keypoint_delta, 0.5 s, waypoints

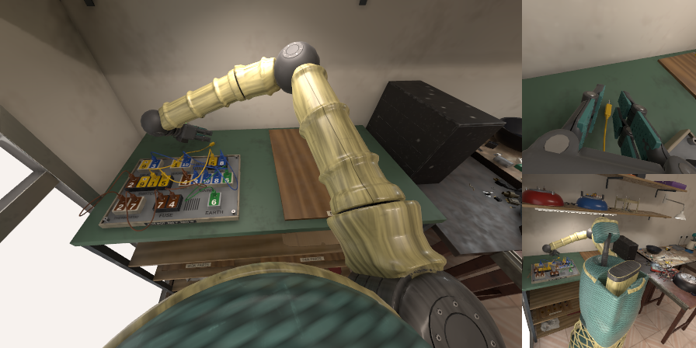R -258 451 684, 43 62 65, 83 0 -56, 26. Base. Head -22 46. Camera 520, 0 72 69, 100 0 0

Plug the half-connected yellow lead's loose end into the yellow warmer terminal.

R519539505497501499491501507 B500500500 E501500
